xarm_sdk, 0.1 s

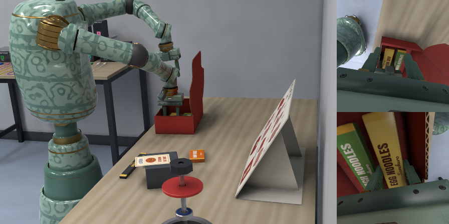R 467 39 20, -1 1 -100, -96 27 1, 45. L 483 183 190, 12 -3 -99, 96 -25 12, 54. Base. Camera 412 -1878 686, 2 95 -31, 100 -4 -7
right.set_servo_cartesian([466.8, 38.9, 19.5, 179.6, 0.3, -105.9])
right.set_gripper_position(346)
left.set_servo_cartesian([483.0, 182.6, 189.7, 172.9, -0.3, 75.4])
left.set_gripper_position(416)
base.move(0.0, 0.0, 0.0)

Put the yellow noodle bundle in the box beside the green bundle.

right.set_servo_cartesian([467.1, 39.0, 16.0, 180.0, 0.6, -105.9])
right.set_gripper_position(462)
left.set_servo_cartesian([483.0, 182.5, 189.6, 173.0, -0.3, 75.4])
base.move(-0.1, -0.1, 0.0)
